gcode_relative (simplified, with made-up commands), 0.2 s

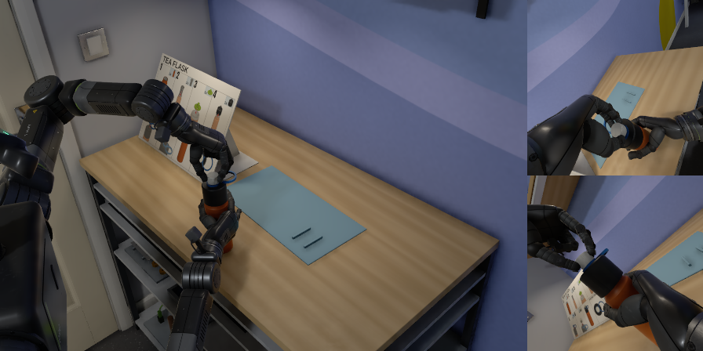R 414 334 116, -17 99 2, 98 16 12, 25, tips 25 39 122, 20 100 125, 3 59 122, -15 65 123, -31 111 98. L 429 299 220, -1 0 -100, -98 18 1, 19, tips 15 -29 124, 24 -62 126, 6 -63 125, -10 -42 57, -22 -42 51. Base. Camera 277 -698 900, 22 79 -57, 95 -31 -6

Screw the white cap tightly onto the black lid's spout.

T1 G91 G1 X0.0 Y0.0 Z0.0 A0.0 B0.0 C0.0 S10.4
T2 G91 G1 X0.0 Y0.0 Z0.0 A-0.1 B0.0 C-0.2 S3.6
T2 M100 (thumb) 0.0 2.0 0.5
T2 M100 (index) 0.0 -1.0 0.0
T2 M100 (ring) 0.3 -1.0 -0.8
